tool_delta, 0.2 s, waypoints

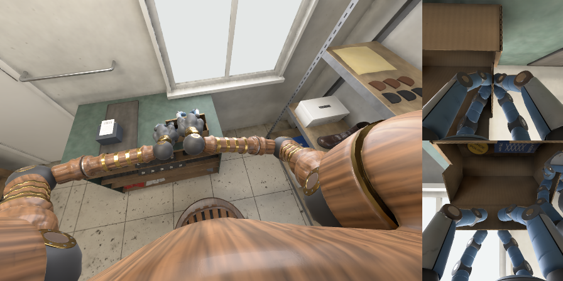R -122 623 499, -20 49 85, -77 -62 17, 34, tips 0 -27 179, 27 0 178, 0 27 179, -27 -1 178. L -259 720 500, -20 56 81, -58 59 -56, 5, tips 0 12 178, 12 0 178, 1 -12 178, -12 0 178. Base. Camera 840, 0 87 50, 100 0 0

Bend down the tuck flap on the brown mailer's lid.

R501497507500499500501t500499500i500500500m500501500r500500500 L501501501500500500495t501490494i486504492m496514492r511496493
